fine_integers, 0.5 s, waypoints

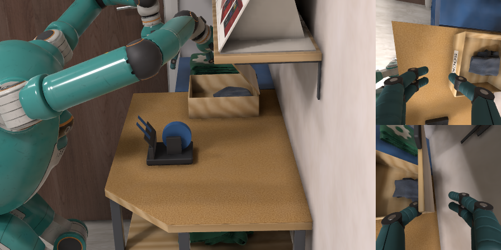R 651 149 210, 60 57 -56, 74 -13 65, 40, tips 0 -29 145, 12 28 146, -12 28 147. L 443 272 135, 19 -1 -98, 98 -7 19, 38, tips 0 29 146, 12 -27 147, -12 -27 146. Base. Camera 471 -1645 774, 2 91 -41, 100 -4 -4
65116,14870,21043,18166,20216,14377,3975,0,-2921,14535,1151,2759,14643,-1152,2768,14650,44327,27167,13533,21928,20504,1998,3842,0,2851,14562,1152,-2720,14663,-1151,-2683,14635,0,0,0

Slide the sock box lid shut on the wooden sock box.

58793,16150,16403,15440,22898,11291,3897,0,-2900,14487,1151,2714,14622,-1152,2737,14645,44331,27171,13537,21928,20503,2001,3851,0,2863,14496,1151,-2798,14631,-1151,-2735,14608,-1,2,0
